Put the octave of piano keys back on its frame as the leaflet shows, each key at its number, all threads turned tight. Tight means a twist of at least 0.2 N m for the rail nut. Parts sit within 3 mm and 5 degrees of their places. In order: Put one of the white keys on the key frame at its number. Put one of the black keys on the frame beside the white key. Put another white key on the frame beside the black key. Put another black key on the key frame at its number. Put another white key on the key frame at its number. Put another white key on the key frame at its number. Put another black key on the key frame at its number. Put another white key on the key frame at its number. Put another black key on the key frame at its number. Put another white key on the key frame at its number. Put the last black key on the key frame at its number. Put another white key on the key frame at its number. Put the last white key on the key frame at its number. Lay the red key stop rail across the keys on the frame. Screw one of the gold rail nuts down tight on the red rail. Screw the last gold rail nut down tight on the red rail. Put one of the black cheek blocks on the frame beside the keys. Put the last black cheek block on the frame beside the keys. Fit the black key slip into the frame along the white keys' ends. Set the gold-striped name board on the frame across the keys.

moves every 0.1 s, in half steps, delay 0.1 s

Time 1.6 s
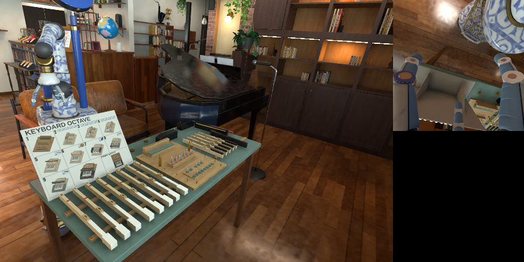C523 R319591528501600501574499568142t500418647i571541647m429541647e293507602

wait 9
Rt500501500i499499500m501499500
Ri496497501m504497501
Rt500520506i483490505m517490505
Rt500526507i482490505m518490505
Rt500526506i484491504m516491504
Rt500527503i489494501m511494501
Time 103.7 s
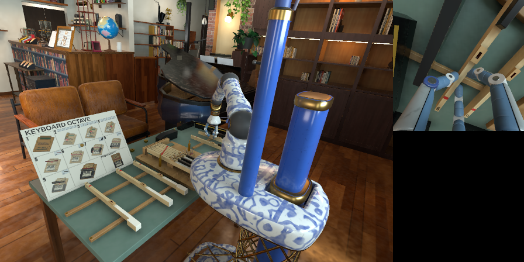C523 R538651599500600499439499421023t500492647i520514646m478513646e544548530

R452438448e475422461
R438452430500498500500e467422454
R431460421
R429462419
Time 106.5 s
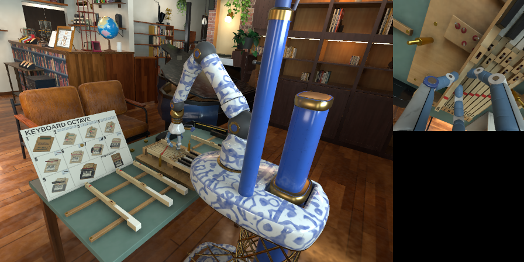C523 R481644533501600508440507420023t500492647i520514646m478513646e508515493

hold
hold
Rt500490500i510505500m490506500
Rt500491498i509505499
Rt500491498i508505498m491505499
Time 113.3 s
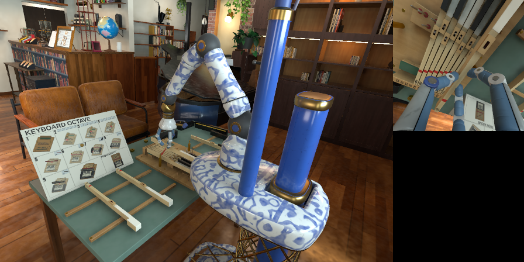C523 R472633516500600499439499420023t500492647i521514647m479513647e510507482

R555508591500500500500
R551510581
R532518550
R513524522
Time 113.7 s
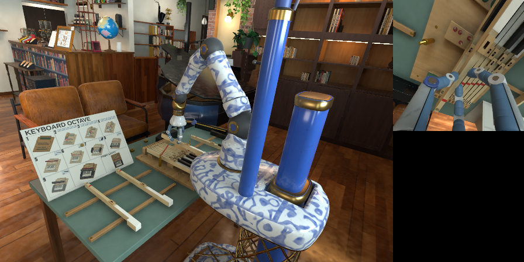C523 R483635534499600498439498421023t500492647i521514647m479513647e515510493

R503516506
hold
hold
hold
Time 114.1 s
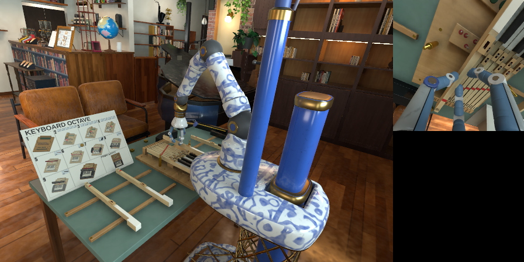C523 R484638536499600499439499421023t500492647i521514647m479513647e515513496

R496506500502498496500
R494514499503496494500
R494522497
R500526498
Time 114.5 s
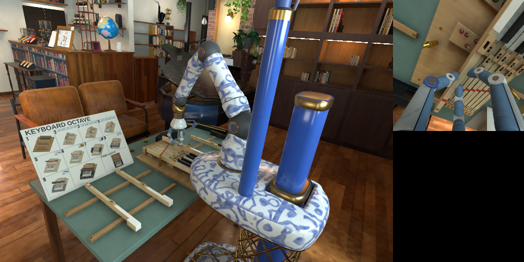C523 R483640536502600500441501419023t500492647i521514647m479513647e513514495

R502522498504500502500
R502516496507500507500t500502498i502499500m497500500
R502508496505500507500t500504498i504498501m496500500
Rt500506496i505497500m494499499
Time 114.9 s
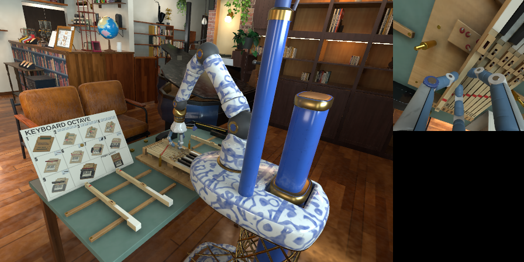C523 R483644535499600503441502419025t500491647i522514647m478514647e511515497

Rt500509495i505496500m495497499
R500498500t500511494i504495499m497496499
Rt500512494i501493499m500495500
Rt500501497i510501500m490502500
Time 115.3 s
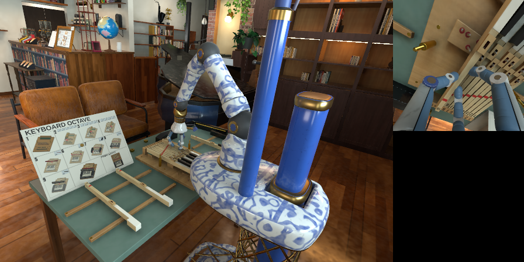C523 R483644535498600503441502420029t500492646i526515647m474515646e512515497

Rt500493497i513503500m488504500
Rm489503499
Rt500492496i511506499m491506498
Rt500494502i502504500m499503500
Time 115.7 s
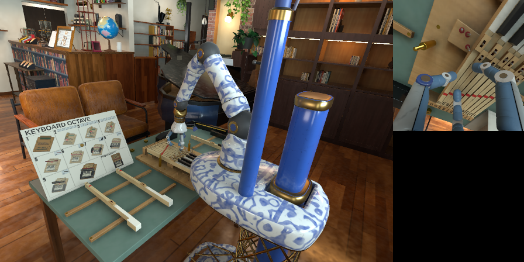C523 R483644535498600503441502420047t500486643i537517647m464518646e512515497

Rt500498503i498506500m502501501
Rt500500504i492505501m504499501
Rt500502502i492502501m504499501
Rt500501501i497498500
